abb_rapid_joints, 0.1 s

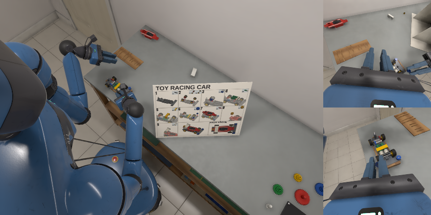R joints -49 4 112 34 -70 143, 326 244 62, 3 83 -55, 100 -3 0, 13. L joints 58 2 133 60 -109 132, 406 390 149, 74 -35 -57, -42 -91 0, 21. Torso joints 557. Base. Camera 194 -320 1002, 25 35 -90, 79 -61 -2
T_ROB_R: MoveAbsJ [-48.9,3.8,111.8,33.8,-69.8,142.6], vmax, fine, tool0;
T_ROB_R: g_MoveTo 13.5;
T_ROB_L: MoveAbsJ [57.6,1.6,133.4,59.6,-109.3,132.1], vmax, fine, tool0;
T_ROB_L: g_MoveTo 21.4;
Set_torso [556.6];
Set_base [0.0,0.0,0.0];

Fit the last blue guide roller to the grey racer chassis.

T_ROB_R: MoveAbsJ [-49.3,4.3,110.8,33.7,-69.3,142.6], vmax, fine, tool0;
T_ROB_R: g_MoveTo 0.4;
Set_base [0.0,-0.2,0.0];
